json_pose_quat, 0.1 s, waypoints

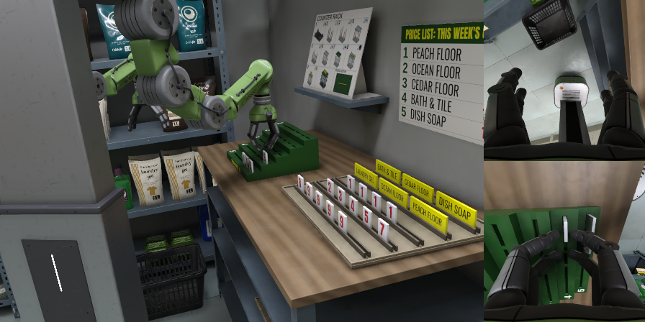R 498 -385 108, -1 3 -100, -43 90 4, 16, tips 18 -15 147, 18 17 147, -18 14 146, -18 -12 146. L 639 102 167, 0 0 -100, 0 -100 0, 126, tips 18 74 147, 18 -74 147, -18 -74 147, -18 74 147. Base. Camera -852 -596 503, 93 20 -31, 18 -98 -9
{"right": {"position": [0.498, -0.385, 0.108], "rotation": [0.003, 0.218, -0.976, -0.017], "gripper": 0.016, "thumb": [0.018, -0.015, 0.147], "index": [0.018, 0.017, 0.147], "middle": [-0.018, 0.014, 0.146], "ring": [-0.018, -0.012, 0.146]}, "left": {"position": [0.639, 0.102, 0.167], "rotation": [0.001, -1.000, 0.000, 0.001], "gripper": 0.126, "thumb": [0.018, 0.074, 0.147], "index": [0.018, -0.074, 0.147], "middle": [-0.018, -0.074, 0.147], "ring": [-0.018, 0.074, 0.147]}, "base": [0.000, 0.000, 0.000]}

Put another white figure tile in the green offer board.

{"right": {"position": [0.487, -0.395, 0.117], "rotation": [0.007, 0.222, -0.975, -0.020], "gripper": 0.018, "thumb": [0.018, -0.017, 0.147], "middle": [-0.018, 0.016, 0.146], "ring": [-0.018, -0.016, 0.147]}, "left": {"position": [0.639, 0.103, 0.167], "rotation": [0.001, -1.000, 0.000, 0.000]}}
